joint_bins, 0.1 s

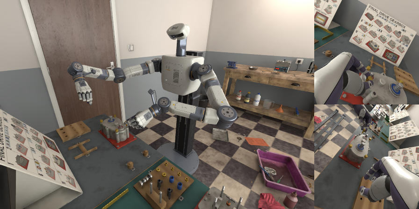R joints 76 23 -38 45 82 -99 -70, 679 -214 1003, 0 0 -100, 5 100 0, 10, tips 15 29 124, 15 65 125, 6 44 74, -10 41 66, -21 39 59. L joints 47 47 -63 118 7 -51 134, 601 89 961, 46 -76 -46, -86 -52 0, 3, tips 15 -33 124, 16 -57 126, 7 -45 62, -10 -42 56, -22 -42 51. Torso joints 668. Base. Camera 972 697 1379, -64 -65 -41, -72 70 1

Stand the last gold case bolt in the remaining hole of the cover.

128 128 128 128 128 128 128 27 128 128 128 128 128 128 128 128 128 128 128 128 128 128 128 129 128 129 127 134 129 128 0 128 128 128 128 128 128 128 128 128 128 128 128 128 128 128 128 128 128 128
